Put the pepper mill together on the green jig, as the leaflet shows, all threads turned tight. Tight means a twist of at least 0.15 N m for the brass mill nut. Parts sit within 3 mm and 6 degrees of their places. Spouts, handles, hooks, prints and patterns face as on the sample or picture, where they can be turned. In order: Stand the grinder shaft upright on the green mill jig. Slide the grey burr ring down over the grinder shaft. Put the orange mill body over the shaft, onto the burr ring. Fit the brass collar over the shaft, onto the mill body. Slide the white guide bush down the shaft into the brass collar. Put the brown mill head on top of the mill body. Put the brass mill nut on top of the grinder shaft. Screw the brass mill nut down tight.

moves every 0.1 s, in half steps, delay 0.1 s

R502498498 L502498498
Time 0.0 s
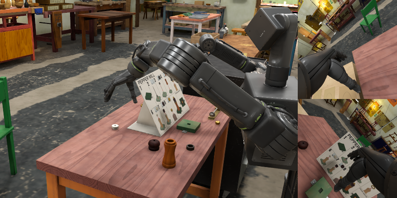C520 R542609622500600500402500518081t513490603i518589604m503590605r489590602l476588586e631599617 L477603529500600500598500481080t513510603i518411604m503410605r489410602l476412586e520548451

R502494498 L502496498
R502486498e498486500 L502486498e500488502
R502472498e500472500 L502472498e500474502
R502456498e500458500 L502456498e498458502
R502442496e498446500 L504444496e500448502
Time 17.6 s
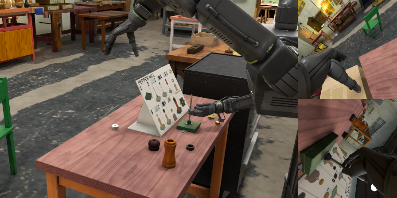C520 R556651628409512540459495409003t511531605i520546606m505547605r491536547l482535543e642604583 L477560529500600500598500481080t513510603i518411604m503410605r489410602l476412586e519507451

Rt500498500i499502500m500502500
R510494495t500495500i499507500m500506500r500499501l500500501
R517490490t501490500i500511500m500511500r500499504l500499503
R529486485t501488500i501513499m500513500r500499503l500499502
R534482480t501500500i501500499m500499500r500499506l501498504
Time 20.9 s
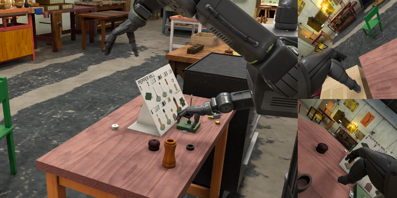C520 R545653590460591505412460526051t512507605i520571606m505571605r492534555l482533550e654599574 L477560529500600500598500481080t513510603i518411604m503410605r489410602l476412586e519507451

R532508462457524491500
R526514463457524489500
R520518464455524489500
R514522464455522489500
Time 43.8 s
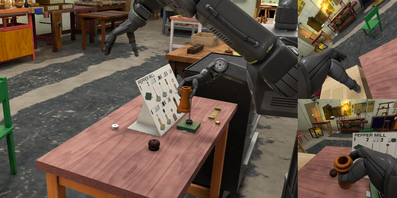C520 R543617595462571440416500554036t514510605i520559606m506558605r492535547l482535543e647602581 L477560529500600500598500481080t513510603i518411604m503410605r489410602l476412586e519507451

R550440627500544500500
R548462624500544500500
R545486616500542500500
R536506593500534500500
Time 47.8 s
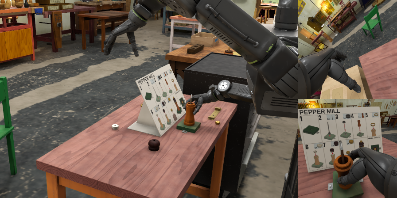C520 R555650629443573463444498583052t513506605i520571606m505570605r492534552l482533547e643610571 L477560529500600500598500481080t513510603i518411604m503410605r489410602l476412586e519507451

Rr500500502l501499502
hold
hold
R510490503t500494500i500506501m500506500r500500501l500500501
R521480512t500492500i500508501m500508500
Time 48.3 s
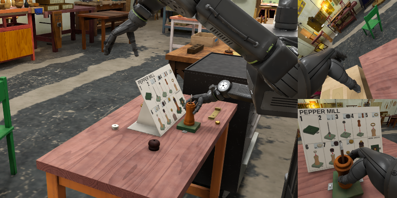C520 R555650629443573463444499583052t512507605i520572605m505571605r491534555l482533550e643610571 L477560529500600500598500481080t513510603i518411604m503410605r489410602l476412586e519507451

R543464526
R558444534500498500500
R548420533504490500500
R522398522508482501500
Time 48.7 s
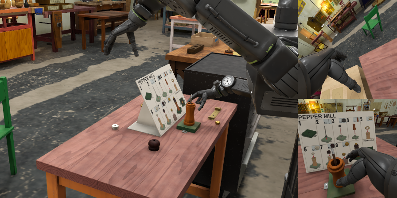C520 R561644634443574463444499583065t512500605i520578606m505578605r492534556l482532550e646607573 L477561529500600500598500481080t513510603i518411604m503410605r489410602l476412586e519507451

R480386500512474501500
R446384482516468500500
R422384468518464498500
R416384463518462498500
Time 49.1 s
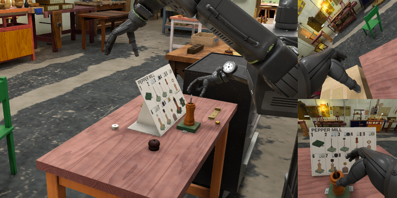C520 R558627634449576460433493574066t512500605i520578606m505578605r492534556l482532550e648601580 L477560529500600500598500481080t513510603i518411604m503410605r489410602l476412586e519507451

R413384461518462500500
R413384461518462500500
R411384461518462500500
R413386461518464500500
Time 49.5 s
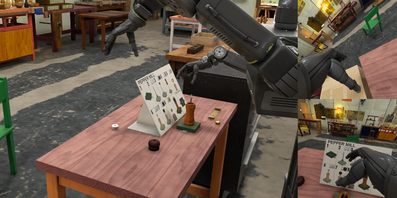C520 R544609628459581458419487557066t512500605i520578606m505578605r492534556l482532550e643595592 L477560529500600500598500481080t513510603i518411604m503410605r489410602l476412586e519507451

R418392463518466500500e437436585
R424400466516468500500
R441420472512474501500
R459442478508482501500
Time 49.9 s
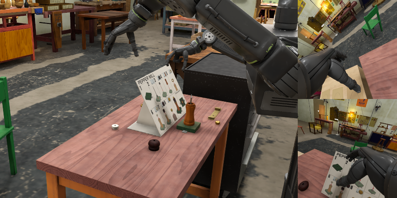C520 R531592623467585459409484539066t512500605i520578606m505578605r492534556l482532550e634586606 L477561529500600500598500481080t513510603i518411604m503410605r489410602l476412586e519507451

R478466486
R491482493502496500500
hold
hold
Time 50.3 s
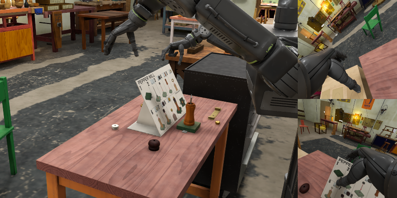C520 R527587622470586460407483533066t512500605i520578606m505578605r492534556l482532550e629580611 L477560529500600500598500481080t513510603i518411604m503410605r489410602l476412586e520507451

hold
hold
B500497501
B500492502
B499485504
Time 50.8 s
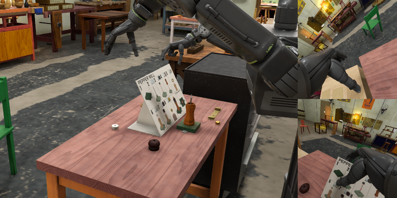C520 R527587622470586460407483533066t512500605i520578606m505578605r492534556l482532550e629580612 L477560529500600500598500482080t513510603i518411604m503410605r489410602l476412586e520507451

B499479506
B499473508
B499468510
B499463511
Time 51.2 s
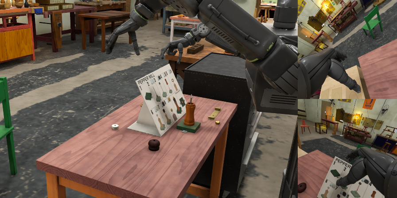C520 R526587628470586459407483531066t512500605i520578606m505578605r492534556l482532550e628580620 L479560535500600500599500483080t513510603i518411604m503410605r489410602l476412586e522507458

B499458512
B499454513
B499450515
B499447516
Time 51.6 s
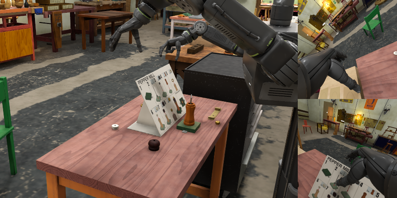C520 R525587643472586458405483528066t512500605i520578606m505578605r492534556l482532550e627580638 L481560547500600500599500487080t513510603i518411604m503410605r489410602l476412586e527507472

B499445516
B499443516
B499441517
B499440518
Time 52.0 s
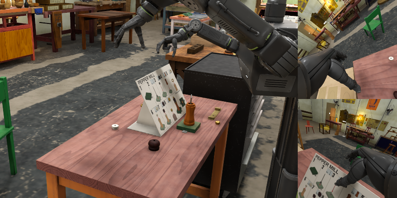C520 R522587662474586457404483523066t512500605i520578606m505578605r492534556l482532550e625580662 L483560565500600500600500492080t513510603i518411604m503410605r489410602l476412586e533507491

B499440518
B499440517
B499441517
B498443517
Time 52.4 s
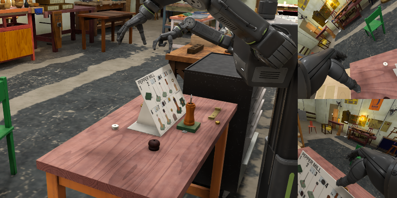C520 R518587686477586455403483517066t512500605i520578606m505578605r492534556l482532550e619580695 L484560586500600500600500498080t513510603i518411604m503410605r489410602l476412586e539507518

B498446516
B499449515
B499452514
B499456513
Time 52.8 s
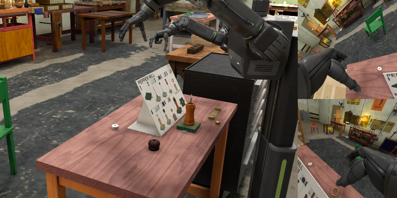C520 R514587702479586454402483513066t512500605i520578606m505578605r492534556l482532550e616580712 L484560601500600500600500502080t513510603i518411604m503410605r489410602l476412586e542507532

B499461511
B499466510
B499471509
B500476507
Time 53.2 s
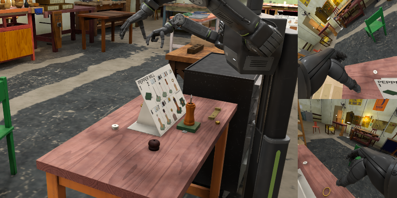C520 R510587717480586453402483509066t512500605i520578606m505578605r492534556l482532550e610580732 L484561615500600500600500506080t513510603i518411604m503410605r489410602l476412586e544507549

B500482505
B500488503
hold
hold
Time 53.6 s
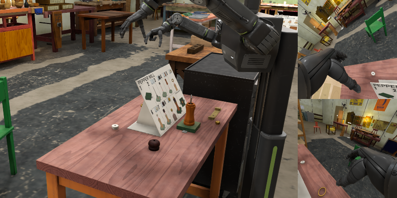C520 R508587722481586453402483508066t512500605i520578606m505578605r492534556l482532550e609580737 L483561620500600500600500507080t513510603i518411604m503410605r489410602l476412586e544507554

hold
hold
hold
hold
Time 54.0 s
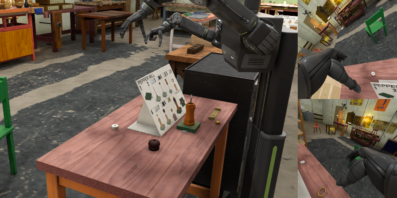C520 R508587721481586453402483508066t512500605i520578606m505578605r492534556l482532550e609580738 L483560619500600500600500507080t513510603i518411604m503410605r489410602l476412586e544507554

R494506501502496500500
R484514498504492502500
R463532494508482503500 L503498494
R443550494512474503500
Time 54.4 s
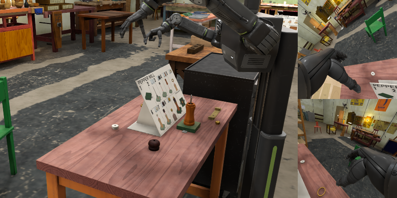C520 R507588722482587454402483506066t512500605i520578606m505578605r492534556l482532550e608580738 L483560620500600500600500507080t513510603i518411604m503410605r489410602l476412586e544507554

R427568494517466504500
R421582492521460504500
R427592492523460506500
R439598493523460506500
